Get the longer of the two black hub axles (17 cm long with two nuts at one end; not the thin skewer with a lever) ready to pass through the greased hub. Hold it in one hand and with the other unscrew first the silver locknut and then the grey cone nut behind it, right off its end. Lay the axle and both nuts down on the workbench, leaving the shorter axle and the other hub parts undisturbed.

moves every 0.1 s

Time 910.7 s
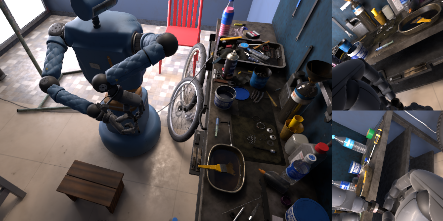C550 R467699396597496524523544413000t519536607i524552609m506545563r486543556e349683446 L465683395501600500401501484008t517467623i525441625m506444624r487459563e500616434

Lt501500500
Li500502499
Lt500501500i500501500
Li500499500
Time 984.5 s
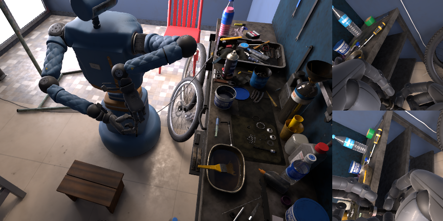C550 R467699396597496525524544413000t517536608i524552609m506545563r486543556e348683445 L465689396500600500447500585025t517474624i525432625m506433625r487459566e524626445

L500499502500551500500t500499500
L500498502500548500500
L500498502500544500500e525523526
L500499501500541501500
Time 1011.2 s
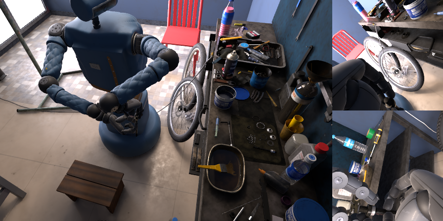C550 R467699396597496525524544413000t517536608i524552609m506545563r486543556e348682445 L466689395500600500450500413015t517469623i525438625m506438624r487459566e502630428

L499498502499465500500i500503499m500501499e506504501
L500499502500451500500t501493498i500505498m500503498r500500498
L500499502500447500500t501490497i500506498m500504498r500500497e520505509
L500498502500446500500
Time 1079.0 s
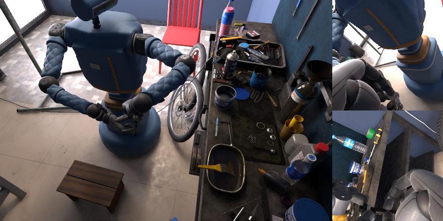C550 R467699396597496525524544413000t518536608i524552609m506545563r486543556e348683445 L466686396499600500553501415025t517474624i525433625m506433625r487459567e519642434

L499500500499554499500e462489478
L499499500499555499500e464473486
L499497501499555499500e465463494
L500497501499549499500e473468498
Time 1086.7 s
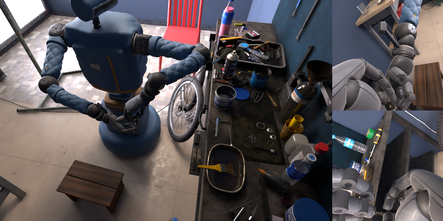C550 R467699396597496525524544413000t518536607i524552609m506545563r486543556e348682445 L466686396500600500596500528024t517473623i525433625m506433624r487460566e540646457

L500498501499547500500e478500469
L499497501499549500500
L499500501500550500500
L499499500500550500500e465496465
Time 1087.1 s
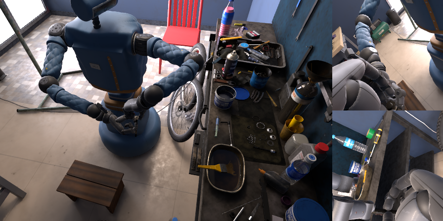C550 R467699396597496524524544413000t518536607i524552609m506545563r486543556e348683445 L466686396499600500590501456024t517473623i525433625m506433624r487460566e530646443

L499499501499550499500e463491468
L499498501499550499500
L500498501499550499500e464494475
L500499500499547499500e468491481
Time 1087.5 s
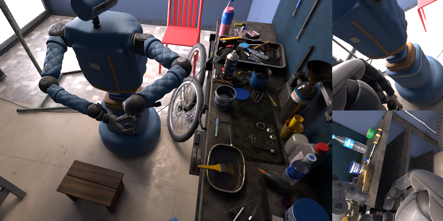C550 R467699396597496525524544413000t518536607i524552609m506545563r486543556e348683445 L466686396499600500543501410024t517473623i525433625m506433624r487460566e515643432

L499498500499543499500e470479487
L499498501499543499500e472467493
L499497501499546499500e472464498
L499498501500541499500e478475499
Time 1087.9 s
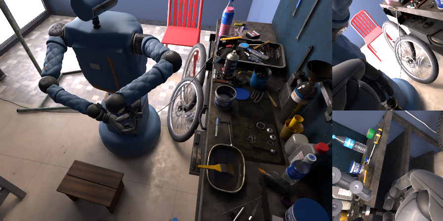C550 R467699396597496525524544413000t518536607i524552609m506545563r486543556e348683445 L466686396500600500467500405024t517473623i525433625m506433624r487460566e504631429

L499498501500522500500
L500499501500506500500
hold
hold
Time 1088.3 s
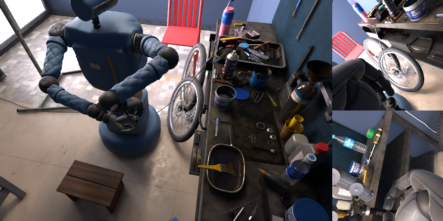C550 R467699396597496525524544413000t518536607i524552609m506545563r486543556e348683445 L466686395500600500449500414024t517473623i525433625m506433624r487460566e501628429

Lt500496500i500505500m500504500
L499498502499499500500t500495500
Li500505500m500504500
L499498501500495500500t500496500i500504500m500504500
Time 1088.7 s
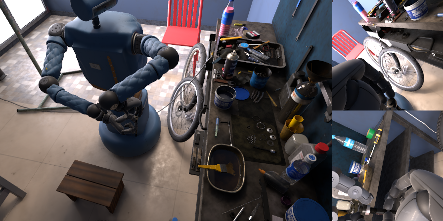C550 R467699396597496525524544413000t518536607i524552609m506545563r486543556e348683445 L466686396500600500451500413015t517469623i525437625m506437624r487460566e502628429

L499499501500476500500t500495498i500503499m500502499e501502500
L500499502500457500500t501487496i499507498m500505498r500500497
L501498502500448500500t502486495i499507497m500505497e518506507
L500499502500446500500i499508497r500500497
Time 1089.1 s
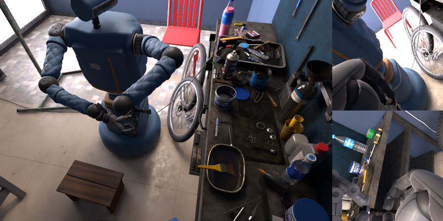C550 R467699396597496525524544413000t517536607i524552609m506545563r486543556e348683445 L466686395500600500514500401008t516464622i525438625m506442622r487460564e507629431

L499498503500446500500t503488496i499509497m500503499r500500497e533514514
L499497503500446501500t503487496i499511497m500503500r500500497
L500498503500446501500e540518524
L499498503500446500500i499512496r500500497
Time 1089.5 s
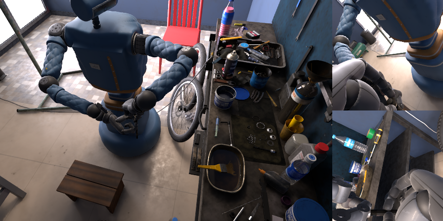C550 R467699396597496525524544413000t517536607i524552609m506545563r486543556e348683445 L466686396500600500576500435006t516464622i525439625m506444622r487460561e523635440

L499499502500446500500t503488496i499510497
L499498502500447500500t503490497i499508497m500499500r500499497
L499498503500451500500t503492498i499507498
L498499503499456500500t503494499e517503525
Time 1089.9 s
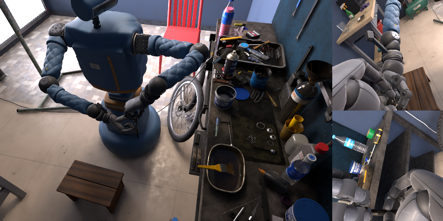C550 R467699396597496525524544413000t517536607i524552609m506545563r486543556e348683445 L466686396500600500600500509007t516465622i525439625m506444622r487459558e537640455

L498499502499460500500t503495499i499506499m500499501r500499499
L498498502500462500500
L498499502500464500500i500505499m500498501r500499499
L498499502500464500500t502496499i500504499e503505503
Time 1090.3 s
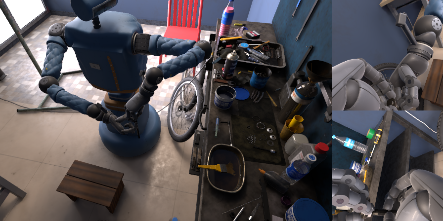C550 R466699396597496525524544413000t516537607i524552609m506545563r486543556e348683445 L465686396499600500573500568009t516466623i525439625m506442623r487458557e542641462

L499499502500463499500t502497500i500503499m500498501r500500501
L499499501500463499500t502498500m500498501r500500502e495501490
L498499500500461499500i500502499r500501503
L499500500500457499500t501499499r500501503
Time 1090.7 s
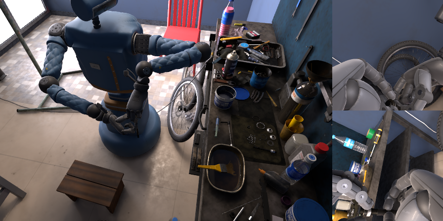C550 R467699396597496524524544413000t517537607i524552609m506545563r486543556e348683445 L465686396499600501523500597010t517467624i525440624m506440624r487458559e541642460

L499498501500455499500t500499499i500500499m500499500r500501503
L499498501500452499500r500500503
L499499500500449499500t500496499i500501500m500501500
L499499499500447498500t500492499i500504500m500503499r500499500e455475463
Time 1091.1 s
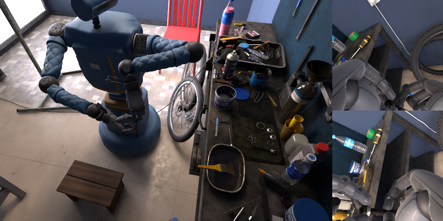C550 R467699396597496525524544413000t517536607i524552609m506545563r486543556e348683445 L465686396498600500451499587010t517466623i525441624m506439624r487459562e529633447

L499498500500446498500t501488497i500506499m500506498r500500498
L499498501500445498500m500507497e453477473
L500499501501445499500t501492498m500506498r500500497e453473481
L500498501501446499500t500495498i500503499m500505498e455476486
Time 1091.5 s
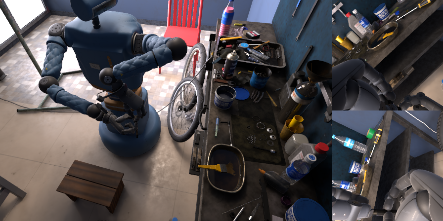C550 R467699396597496525524544413000t517536607i524552609m506545563r486543556e348683445 L465686396499600500402499522007t517464623i524442624m506439625r487459559e510622436

L500498501500450499500t500497500i500502500m500504499r500499498e464485489
L499498501500469499500t500499500i500501500m500503499
L499498502500489499500t499499500i500501500r500500501
Lt500499500r500501503
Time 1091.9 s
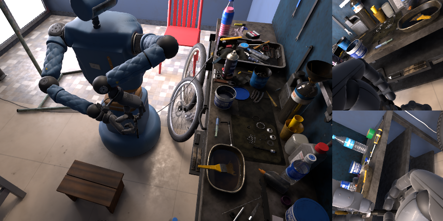C550 R467699396597496525524544413000t517536607i524552609m506545563r486543556e348683445 L465686396500600500401500483009t517466624i524442625m506439625r487458559e501618433

Lt499500500i500500499m500502499
Li500500499
Lt500499500i500501500m500501500r500500499
Lt501500500i500500501m500499500r500499498
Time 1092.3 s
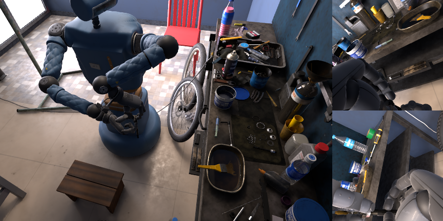C550 R467699396597496525524544413000t517536607i524552609m506545563r486543556e348683445 L465686396500600500401500483010t517467624i525441624m506438625r487459560e501618433

Lt500501500i500499501
L499498501500504500500t500502500i500498500m500498500
L499498501500522500500t500503500i500497500m500497500
L499499502500540500500t500506500i501493500m500494500r500501501
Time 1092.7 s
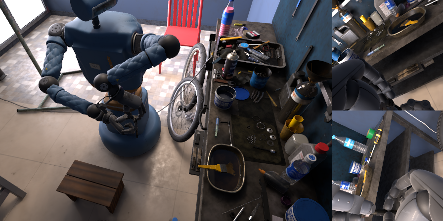C550 R466699396597496524524544413000t517536607i524552609m506545563r486543556e348683445 L465686395500600500400500507016t517469624i525438625m506436625r487458559e503618434

L499498502500548500500i501492499r500501504e525500514
L499498502500550500500m500498499r500501505
L499498502500550500500i500498500r500501505
L499498502500550500500m500501500r500501504
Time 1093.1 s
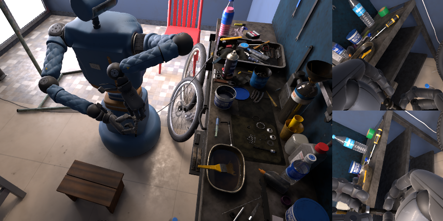C550 R467699396597496525524544413000t518536607i524552609m506545563r486543556e348683445 L465686396500600500433500574025t517473624i525432625m506432624r487459564e517620442

L499499502500550500500
L500499502500550500500i500501500r500500502
L500498502500548500500
L500498502500546500500
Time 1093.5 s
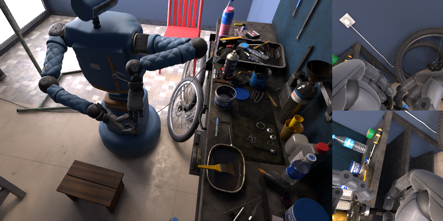C550 R467699396597496525524544413000t518536607i524552609m506545563r486543556e348683445 L465686396500600500501500600024t517473624i525432625m506433625r487460567e535633454

L500499502500544500500
L501499502500541500500
L501498501500539500500
L500498501500538500500
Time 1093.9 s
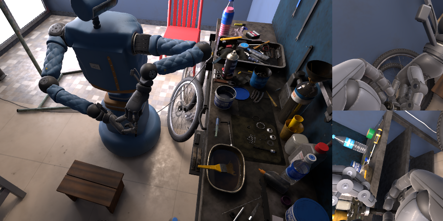C550 R467699396597496525524544413000t518536607i524552609m506545563r486543556e348683445 L465686396500600500559499581024t517473624i525433625m506433625r487460567e542642462

L500498501500537500500
L500499501500538500500
L500499501499540500500e493507484
Re500501500 L500499501499541500500e489511479
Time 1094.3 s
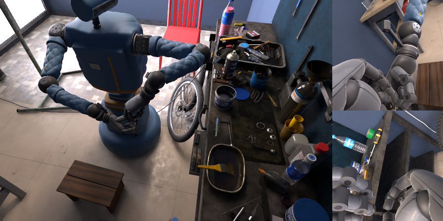C550 R467699396597496525524544413000t518536607i524552609m506545563r486543556e348682445 L466686396500600500594500534024t517473624i525433625m506433625r487460567e541645459

L500499502500544500500
L499498502500547500500
L499498501500549500500
L500499500500550499500
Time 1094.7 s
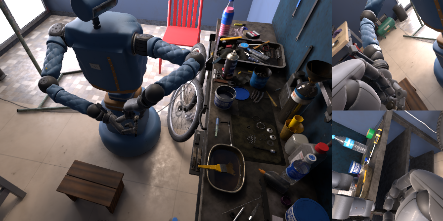C550 R467699396597496524524544413000t518536607i524552609m506545563r486543556e348682445 L466686396500600500593500464024t517473624i525433625m506433625r487460567e533646447

L500499500499550499500e465494466
L499499501500550500500
L499499501500551499500e462492472
L499499500499550499500
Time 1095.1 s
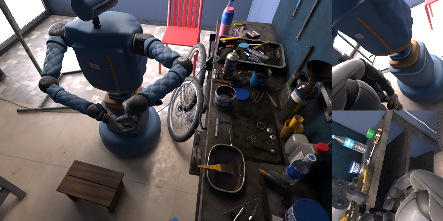C550 R467699396597496525524544413000t518536607i524552609m506545563r486543556e348683445 L466686396499600500541501409024t517473624i525433625m506433625r487460567e518643433

L499498500499547499500e468491482
L500499501499543499500e472478489
L499498501499542499500e472465494
L499498501500546499500e472464499
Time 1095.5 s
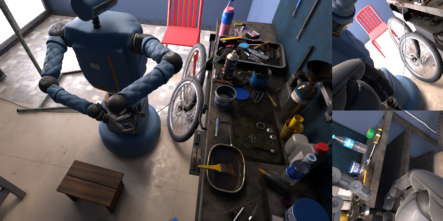C550 R467699396597496525524544413000t518536607i524552609m506545563r486543556e348683445 L466686395500600500484500401024t517473624i525433625m506433625r487460567e506634428

L499498501500540499500e479475500
L500498501500520500500
hold
Rt505514495
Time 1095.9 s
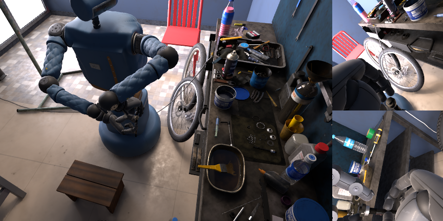C550 R467699396597496525524544413000t518536607i524552609m506545563r486543556e348683445 L466686395500600500449500414024t517473624i525433625m506433625r487460567e501627429

hold
L498498502t500494500i499506500m500506500
hold
L498499502499499500500t500494500i499506500m500506500
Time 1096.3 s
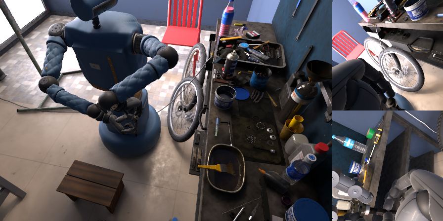C550 R467699396597496525524544413000t518536608i524552609m506545563r486543556e348683445 L465686395500600500450500413015t517469624i525437625m506438625r487460567e501628429

Lt500496499i500502499m500502499
L499498502500490500500t500493498i500504499m500502499r500500498
L500498502500468500500t500496498i500502499m500501499r500500497e505504501
L500499502500452500500i500503499
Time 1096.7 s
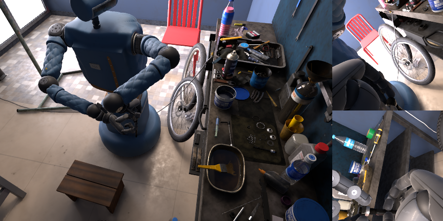C550 R467699396597496525524544413000t517536608i524552609m506545563r486543556e348682445 L465686396500600499481500402011t517466623i525437625m506440624r487460565e503628429

L500498502500447500500r500500497e520504509
L500498502500446501500t501495499i500504499r500500497e529510512
L500498503499446500500t501491498i500505499m500502499e537517516
L500499503500446500500t502488496i500506498m500504498r500500497
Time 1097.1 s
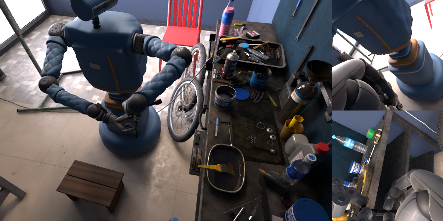C550 R467699396597496525524544413000t517536607i524552609m506545563r486543556e348683445 L466686396501600499559499419010t517466623i525438625m506441623r487460561e516632435

L499498502500446501500t502488496e539517526
L499498502500446501500t502487496i499508498m500504499r500500497
L499497503500446500500t502488497r500499497
L498497503500448500500
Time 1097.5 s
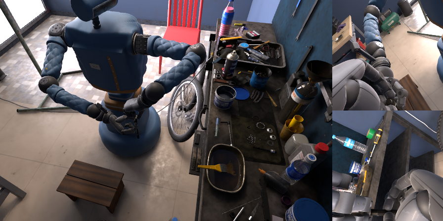C550 R467699396597496525524544413000t517536607i524552609m506545563r486543556e348683445 L466686396501600499598499479008t516465623i525439625m506442623r487459558e533638449

L498498502500453501500t502490497i499507498m500503499e521505528
L498498502500457501500t502493498i500504499m500501500r500499499
L498498502500460500500t502495499i500503499m500499500
L498498502500463500500t502496499i500502499r500499500
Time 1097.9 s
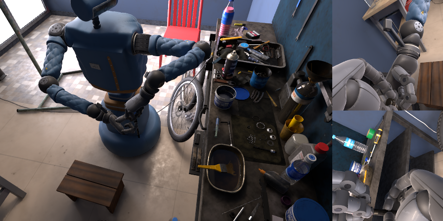C550 R467699396597496525524544413000t516536607i524552609m506545563r486543556e348683445 L465686396500600499586500551010t517466623i525439625m506441624r487458557e541641461

L498498501500464500500t502497499r500500501
L499499501500464500500t501497499r500500502e502504501
L499499501500463500500t501496499r500501503
L499499501500462500500t501493498i500503499m500502499r500500501e494498489
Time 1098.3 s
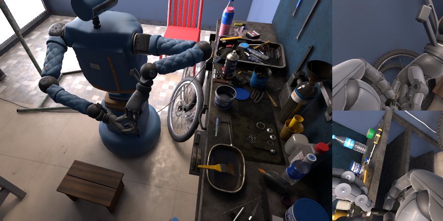C550 R467699396597496525524544413000t517536607i524552609m506545563r486543556e348683445 L465686396500600499547501589010t517467623i525439624m506441624r487458559e542642462

L498498501500459500500t501492498
L498499501501456500500r500499498
L499499500501453500500t501492498i500504499m500503499
L499499500500450499500r500499498
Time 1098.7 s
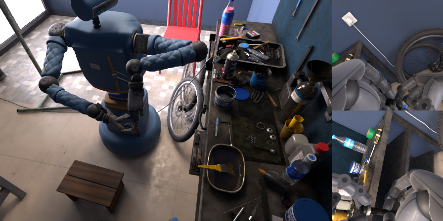C550 R466699396597496524524544413000t517536607i524552609m506545563r486543556e348683445 L465686396499600500480500598009t517465623i525439624m506441623r486457558e535636453

L499499500500448499500
L499498500501446499500t501493498e454477464
L499498500501445499500e452479468
L499499501501446499500t501494499i500503500e452476476
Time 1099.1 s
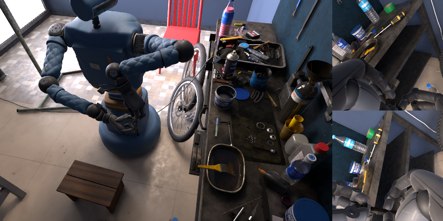C550 R466699396597496525524544413000t517536607i524552609m506545563r486543556e348683445 L465686396499600499415499553009t517465623i525439624m506441624r486457557e518627439

L500499501501446499500t501495499e455476483
L500498501501445499500i500503499e458480487
L499498502501455499500t501497499i500503499m500502499e468488490
L499498502501477499500t500498499i500502499m500501499r500501501
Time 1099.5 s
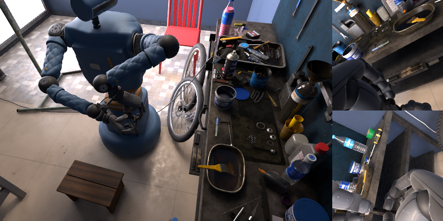C550 R466699396597496525524544413000t517536608i524552609m506545563r486543556e348683445 L465686395500600499401500489009t518465623i525439625m506441624r486457557e502618434

Lt500499500r500501503
L499499502500500500500m500501500r500502503
Lr500501503
L499498501t500497499
